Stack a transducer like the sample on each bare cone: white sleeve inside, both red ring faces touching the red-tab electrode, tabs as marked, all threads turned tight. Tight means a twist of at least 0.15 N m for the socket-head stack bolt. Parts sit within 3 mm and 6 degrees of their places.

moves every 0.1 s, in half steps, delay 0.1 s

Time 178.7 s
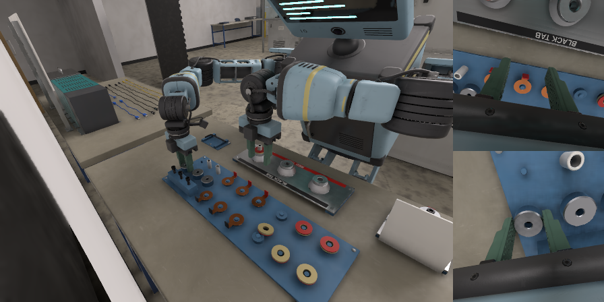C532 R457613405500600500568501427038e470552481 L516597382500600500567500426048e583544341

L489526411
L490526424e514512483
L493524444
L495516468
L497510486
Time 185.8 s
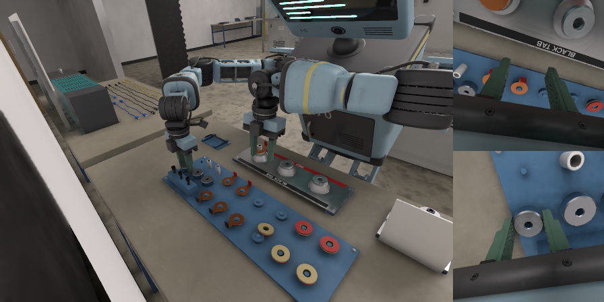C532 R457613405500600500568500427038e470552481 L519597385493599491576500435048e585540341

L495516395490490507500
L495518395490490507500
L494518397492490509500e538508470
L495518398492490509500e538506472
L495514404492490509500e531510477
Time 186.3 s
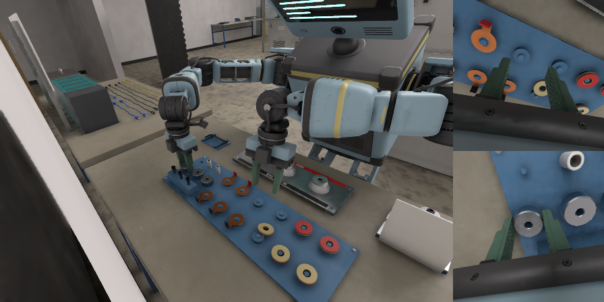C532 R457613405500600500568500427038e470552481 L517602356486598483582501443048e595543332

L496512421494492506500e525508483
L498508442496496504500
L498504468497498503500
hold
hold
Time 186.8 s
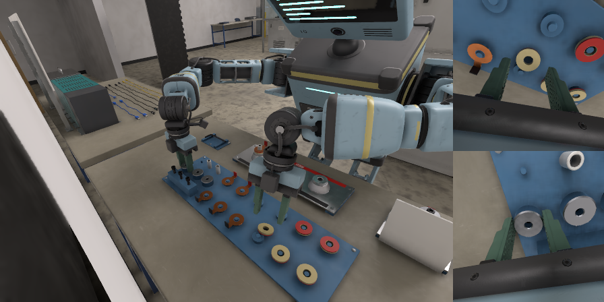C532 R457613405500600500568500427038e470553481 L517604340483596478585503447048e599545329

hold
hold
L499508499
L496520496
L494526494
L494524494
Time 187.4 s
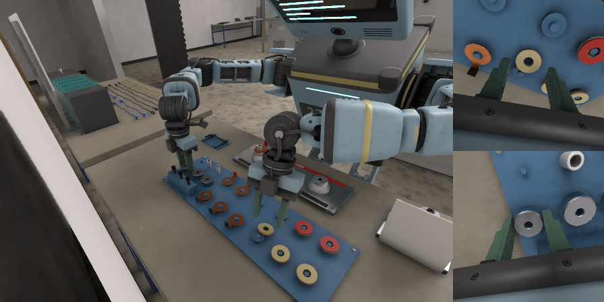C532 R457613405500600500568500427038e470553481 L516607340483596478585503447048e598546329

L497526494
L497526494
L497518497
L499508499
L499502499
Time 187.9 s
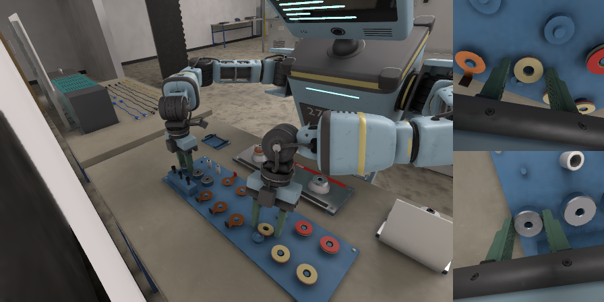C532 R457613405500600500568500427038e470553481 L515613339483596478585503447048e597549329

hold
hold
L500500500500500500484
hold
hold
hold
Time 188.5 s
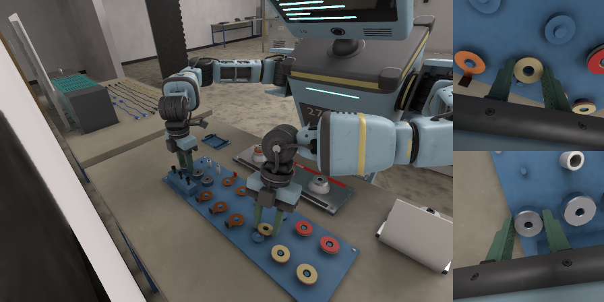C532 R457613405500600500568500427038e470553481 L515613338483596478585503447036e597550329

hold
L500500500500500500495
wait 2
L503482506
L505464515501502499500
L502456541503504497500
L501462571506508494500e479472519
L500468589507510490500
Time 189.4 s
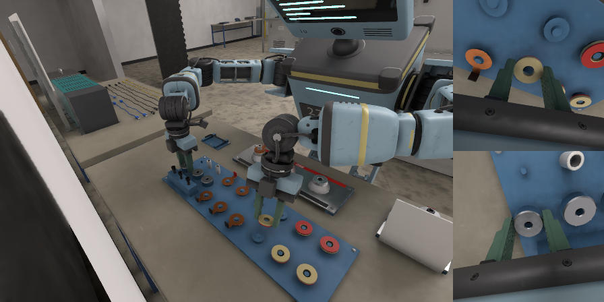C532 R457613405500600500568500427038e470552481 L516606345484597480583502445036e596545331

L500476598507510490500
L499484602508510491500
L499484602508510491500
L502486602510510490500e462488536
L502490602508510491500
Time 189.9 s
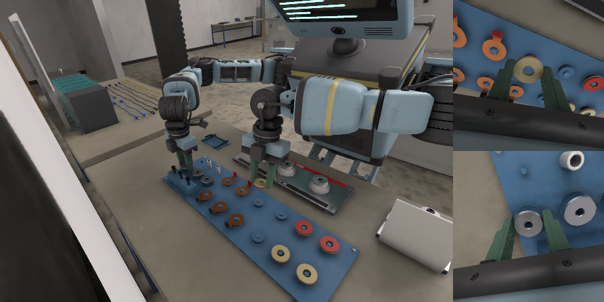C532 R457613405500600500568500427038e470552481 L516600372491599488578499437036e586542340

L500492603510510493500
L500492603510510493500
L499492599510512493500
L500494595510510493500
L500498578508508494500e471496542
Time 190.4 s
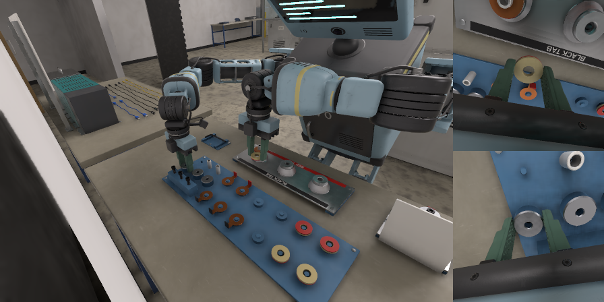C532 R457613405500600500568500427038e470552481 L516598399497600497571500429036e575542352

Re501494501 L500498555504506496500e479494533
L501498528
hold
L500502500
hold
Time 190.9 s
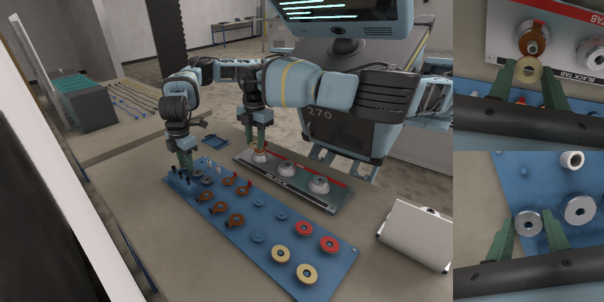C532 R457613405500600500568500427038e470552480 L516598409500600500568500427036e572541356

L501500501
L506502506
L512502511
L516504515
L517504514
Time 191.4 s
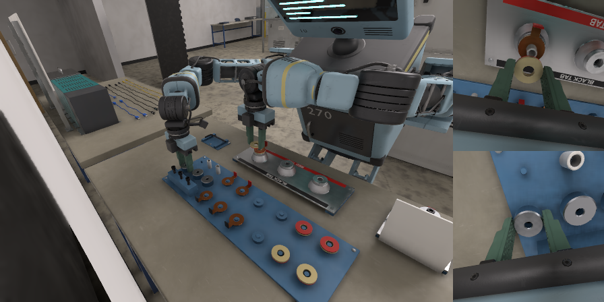C532 R457613405500600500568500427038e470552481 L518598411500600500569500427036e572541356

L513504510
L509504508
L504504504
L501506501
L500508500
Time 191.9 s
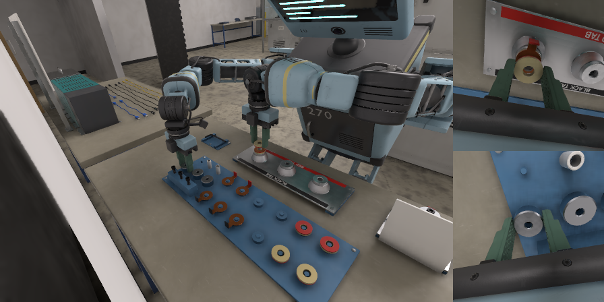C532 R457613405500600500568500427038e470552480 L520599413500600500568500427036e572542356

L500510500
L500514500
L500516500
L500514500
L500510500
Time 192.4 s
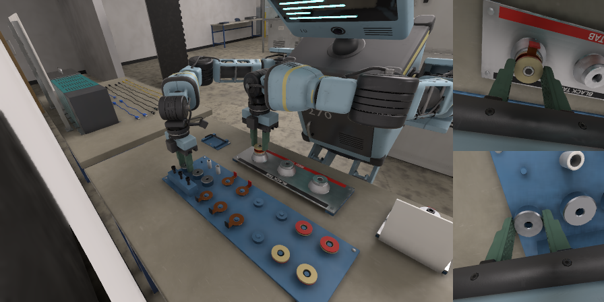C532 R457613405500600500568500427038e470552481 L520603413500600500569500427036e571544356

L500506500
hold
hold
L500502500501500501512
hold
hold
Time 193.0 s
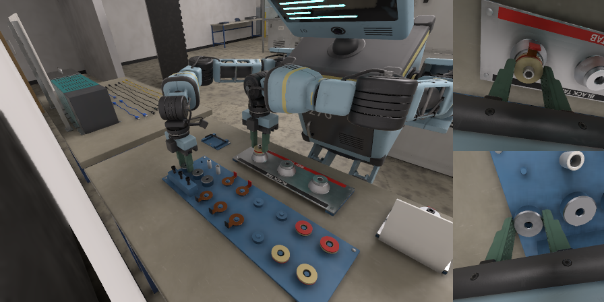C532 R457613405500600500568500427038e470552481 L520604413500600500569500427046e571544355

hold
L499488499
L499470496
L493462479
L482466447
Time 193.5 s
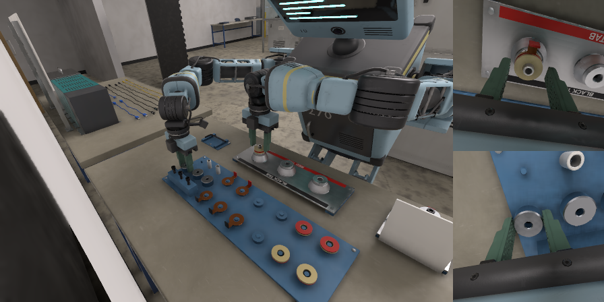C532 R457613405500600500568500427038e470552481 L520600412499600500568501427048e572542355

L473478421e521494473
L470494407e521502470
L469506403e521510470
L467510402e515514476
L469514403e510516481
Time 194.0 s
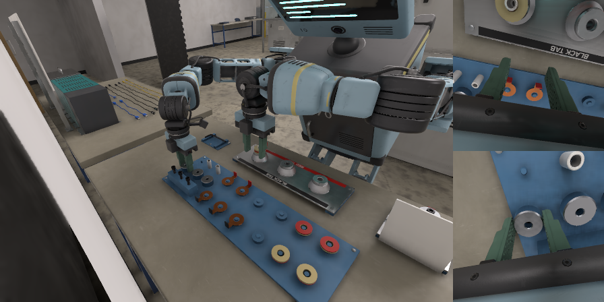C532 R457613405500600500568500427038e470552480 L513596393499600500568501427048e577543348

L469514406e510516484
L469518406e505516489
L469520403
L467518404
L470518410
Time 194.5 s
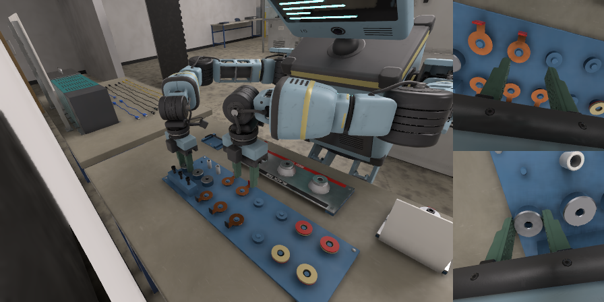C532 R457613405500600500568500427038e470552481 L505600366500600500569500427048e579547345

L473514421
L479510438
L485504461
hold
hold
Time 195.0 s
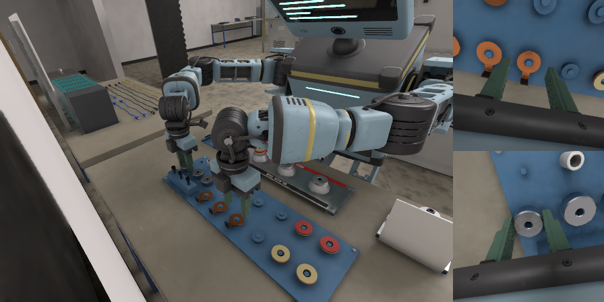C532 R457613405500600500568500427038e470552481 L498604347500600501569501427048e576552348

hold
L500500500
L499514499
L499538499500502500500
L499546501e497516500
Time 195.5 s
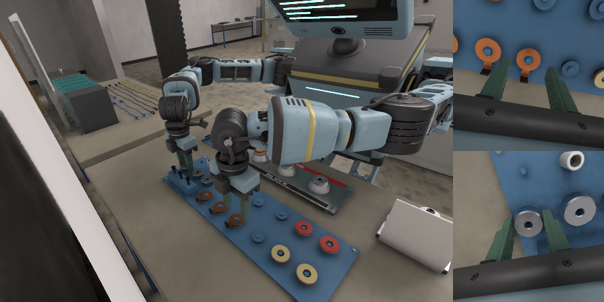C532 R457613405500600500568500427038e470552480 L498606347500600500568500427048e575554347

L499532501
L500516500
L501510499
hold
hold
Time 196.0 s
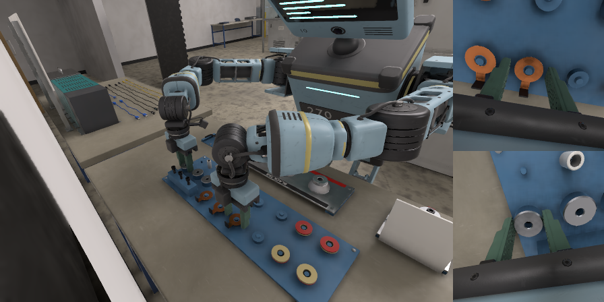C532 R457613405500600500568500427038e470552480 L498612347500600500568500427048e575556347

L500500500500500500485
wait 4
L500500500500500500495
hold
hold
L500482503
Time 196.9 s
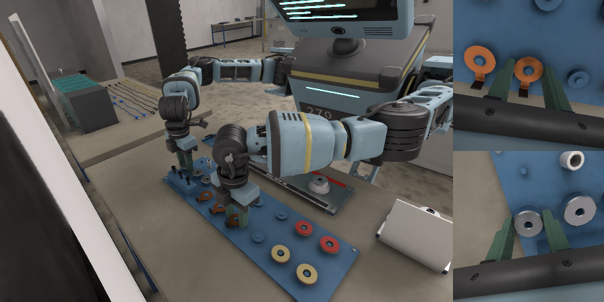C532 R457613405500600500568500427038e470552480 L498612347500600500568500427037e575556347

L502462507
L509454531
L517456558
L521462576
L524468587501498499500e504474499
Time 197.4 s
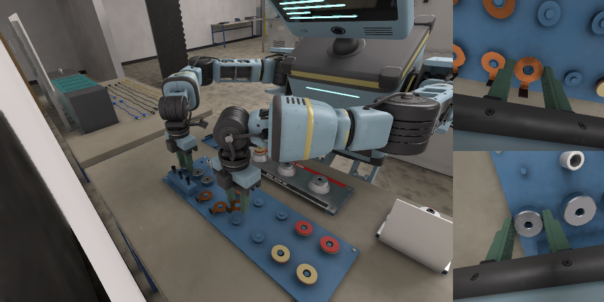C532 R457613405500600500568500427038e470552480 L501603355499600500568500427037e578550345

L526474591e501476501
L527478593e499478507
L527482593e495480511
L526488594e490486516
L526490594e485488521
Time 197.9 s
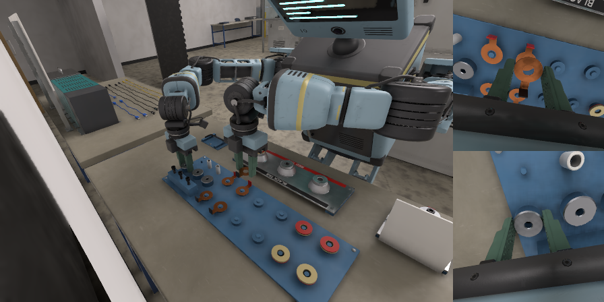C532 R457613405500600500568500427038e470552481 L507597378500600500569500427037e578544347

L527494593e485484524
L527500593500498500500e482490527
L524504584e482494527
L520512569
L514514549
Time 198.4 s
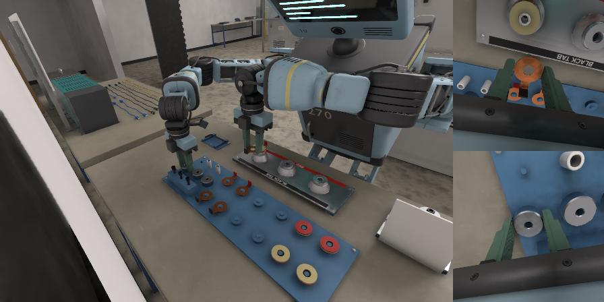C532 R457613405500600500568500427038e470552480 L515596405499600500569500428037e573541355

L507510524
L502504507
hold
L500500500
hold
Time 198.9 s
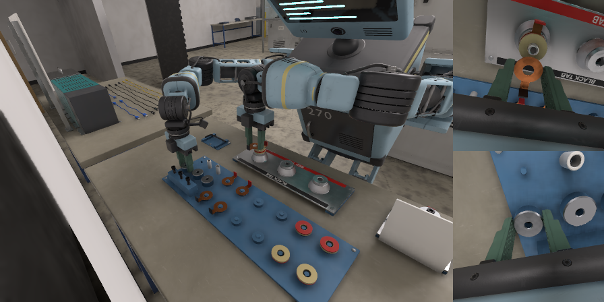C532 R457613405500600500568500427038e470552481 L516598409500600500569500428037e572542356

L507502504
L514504511
L517504517500502500500
L516502515
L513504512
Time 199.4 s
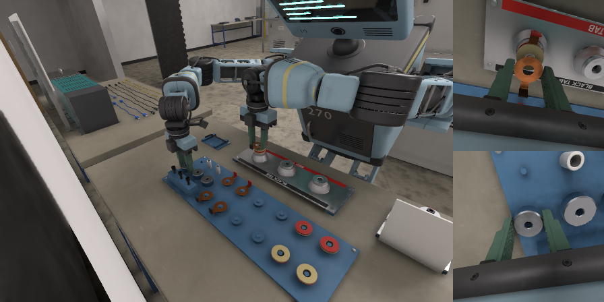C532 R457613405500600500568500427038e470552480 L519599412499600500569500427037e572542356

L509504508
L504506504
L501506501
L500508500
L500508500
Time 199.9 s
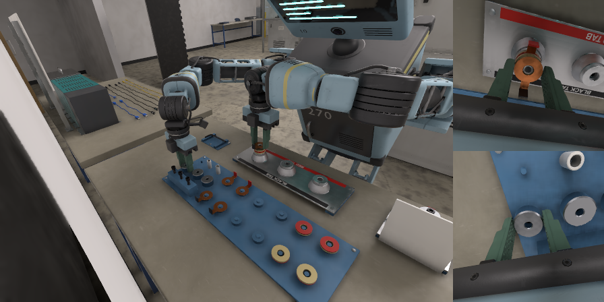C532 R457613405500600500568500427038e470552480 L521600413500600500569500427037e572543356

L500510500
L500510500
hold
hold
hold
L500500500500500500511
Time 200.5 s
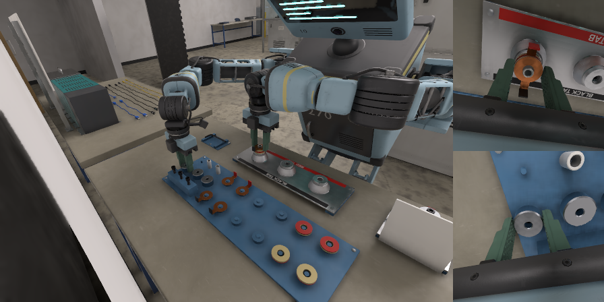C532 R457613405500600500568500427038e470552481 L521602413500600500569500427037e571544356

hold
hold
hold
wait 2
R506480500 L500476497
R516460501 L503456489
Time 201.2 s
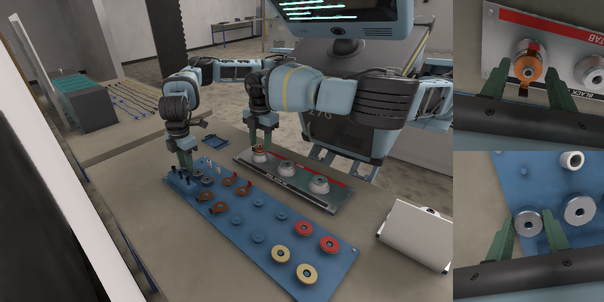C532 R457613405500600500568500427038e470551481 L521602413500600500569500427048e572543355

R542448502 L509454456e526474473
R569448506 L518466420e544480448
R588454504 L524484398e557496433
R595464505 L524502392e557506435
R599470507 L525512391
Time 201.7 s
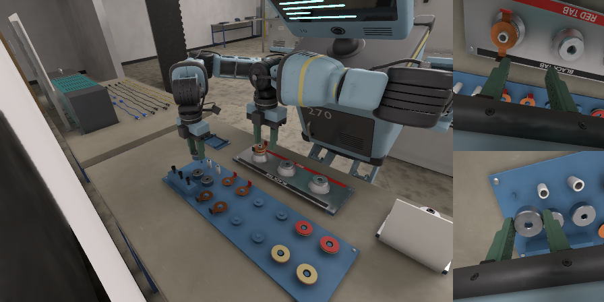C532 R473601406499600500568501427038e471545483 L525593396499600500569501427048e584540342

R602472507 L524514392
R603478508 L525520393
R602482507e508476480 L524524392
R601488505e509472476 L524524392
R596492507 L524524392
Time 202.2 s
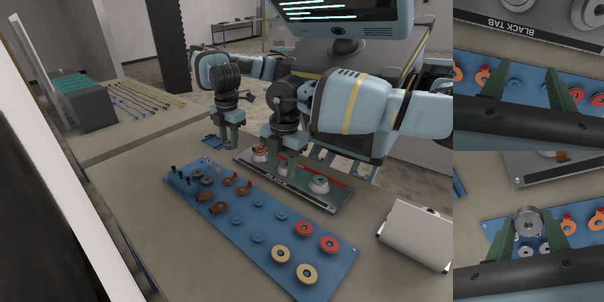C532 R500595408499600500568501427038e473539479 L531598366499600500569501427048e600546328

R578498506 L524522395
R557504505 L522524399e548512477
R531504502 L517518416
R511500500499500499500 L513510438
L508506469
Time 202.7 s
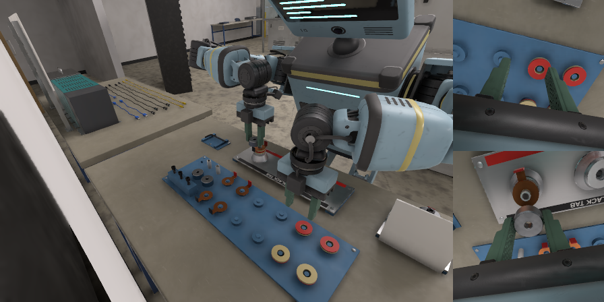C532 R516595409500600500568501427038e474537474 L537604340499600500569501427048e612549322

L503500491
L500500500
hold
R501500501 L500504500
R507504507 L500518500
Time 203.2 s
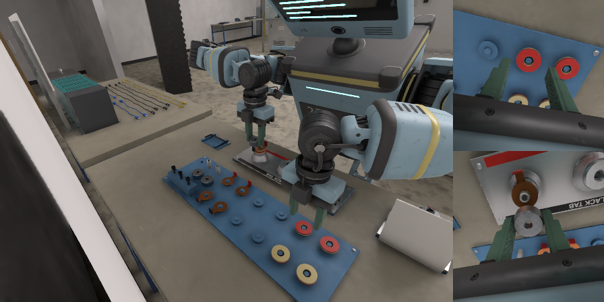C532 R516595409500600500568500427038e474537474 L537604338499600500569500427048e613550322

R513506512 L500534500
R514508514 L500534500
R514508514 L500524500
R513508512 L500516500
R510506510 L500508500500500500484
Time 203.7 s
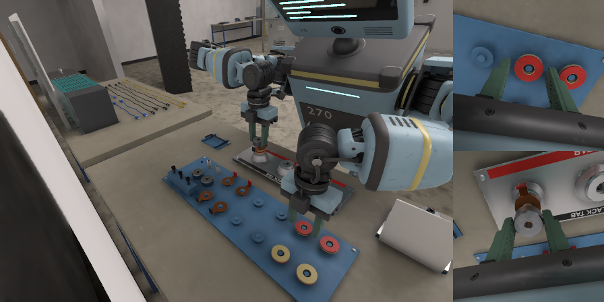C532 R520597413500600500568500427038e474538474 L537611338500600500569500427048e613554321

R504506504
R501506501
R500508500
R500510500
R500508500 L500500500500500500494
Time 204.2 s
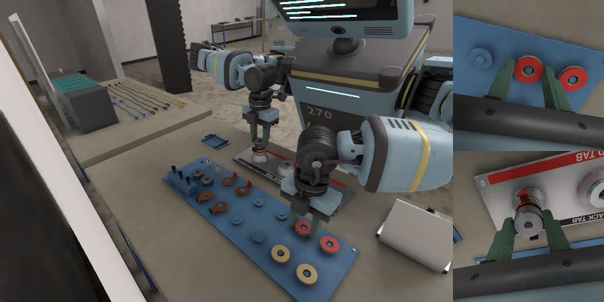C532 R520599413500600500568500427038e474538474 L537612338500600500569500427037e613554321

hold
R500504500
R500506500
hold
hold
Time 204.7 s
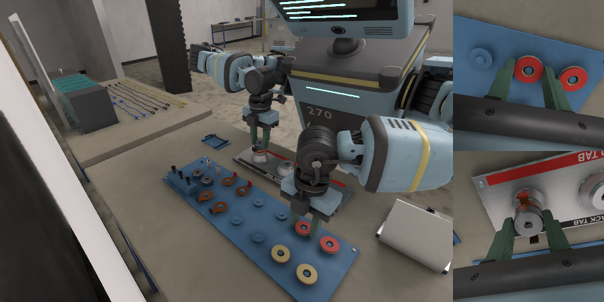C532 R520600413500600500568500427038e474540474 L537612338500600500569500427037e613554321

R500500500
hold
R500500500500500500510
R500500500500500500508
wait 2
R500496500
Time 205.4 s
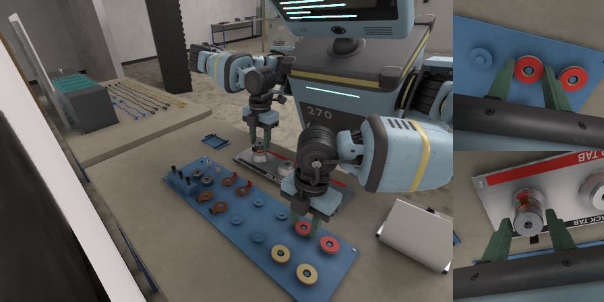C532 R520601413500600500568500427046e473540474 L537612338500600500569500427037e613554321

R500480500
R494462497
R469460489e503482514
R440468481e499492521
R415480473e495504523
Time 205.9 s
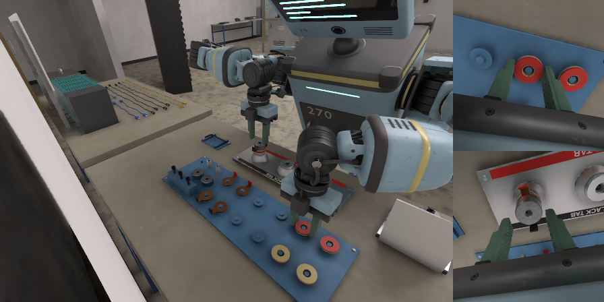C532 R516593412500600500568500427046e474537477 L537612338500600500569500427037e613554321

R402492469500500500480e495512514
R396502466e494516506
R396504466e496516499
R395506468e497516492
R395510468e500510486
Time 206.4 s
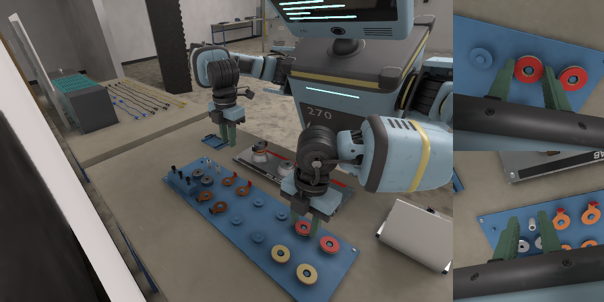C532 R489592403501600500568500427026e472541478 L537612338500600500569500427037e613554321

R396510466e501512476
R398510465e502516469
R399512466e505514460
R403510468
R420508473
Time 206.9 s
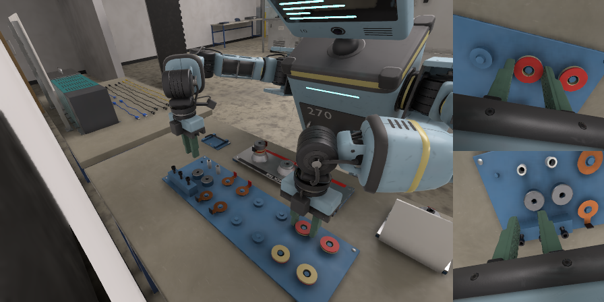C532 R461594395501600500568500427026e474544469 L537612338500600500569500427037e613554321

R442506480
R469504489
hold
hold
hold
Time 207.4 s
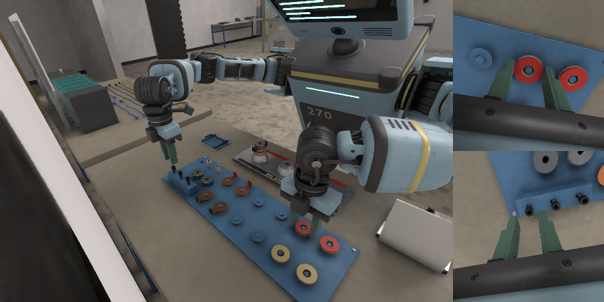C532 R450595392500600500568500427026e475546464 L537612338500600500569500427037e613554321

R501514499
R501530499
R501534501
R501526501
R501514499
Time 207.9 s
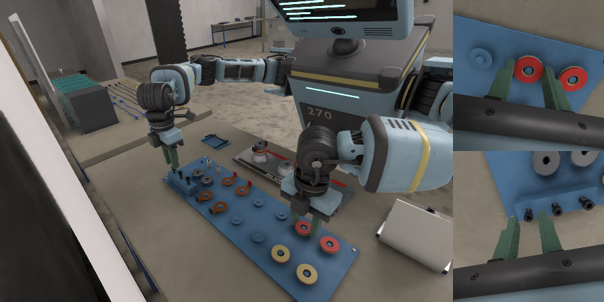C532 R451601392500600500568500427026e474548465 L537612338500600500569500427037e613554321

R501508499
R500504500
hold
R500500500500500500474
hold
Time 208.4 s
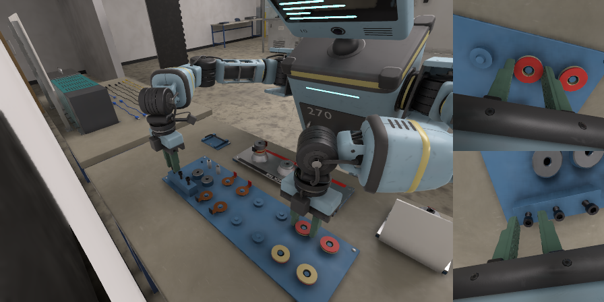C532 R451602391500600500568500427025e474549465 L537612338500600500569500427037e613554321

hold
hold
hold
hold
R500480500
R500462500
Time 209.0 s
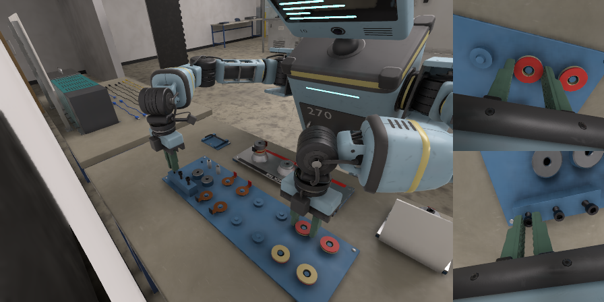C532 R451601391500600500568500427012e474548465 L537612338500600500569500427037e613554321

R499450499
R500448500
R504446501500498500500
R514448505500496500500
R541458515500492500500
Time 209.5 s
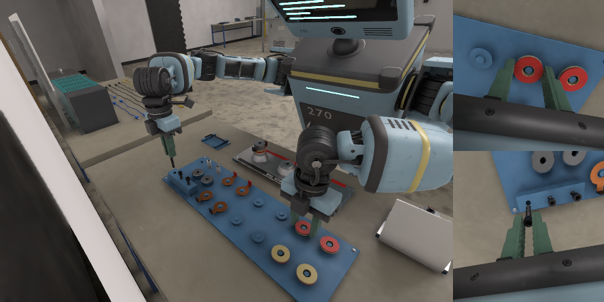C532 R452587392500600500569500428012e475542465 L537612338500600500569500427037e613554321

R570468523500490500500e495474543
R588480530501488499500e494480544
R594486532501486499500e495484540
R597492532501486499500e496488535
R598496534501486499500e498490528
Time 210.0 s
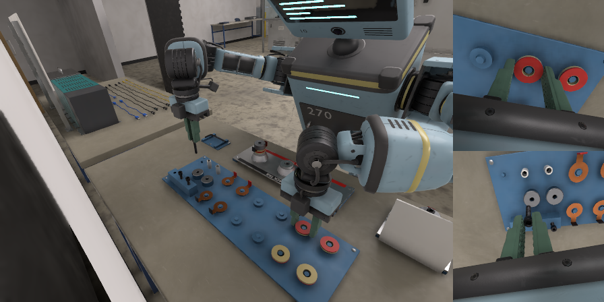C532 R475582399499600500577501436012e474537476 L537612338500600500569500427037e613554321

R597496532500486497500e498494523
R598498531500486497500e500490517
R597500532501486499500
R598500534501486499500
R595500531500486497500
